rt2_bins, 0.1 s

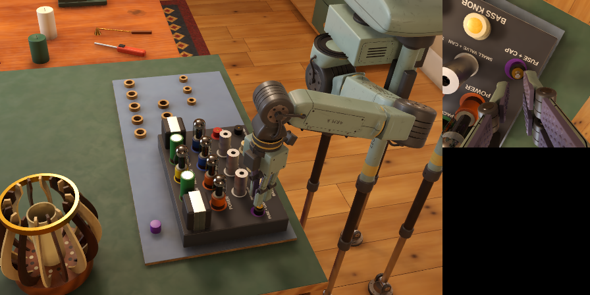R 551 366 127, 1 0 -100, -42 91 0, 16. Base. Camera 882 1125 952, -22 -73 -65, -97 24 6

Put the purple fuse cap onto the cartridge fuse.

0 138 126 141 128 128 130 221 128 128 128
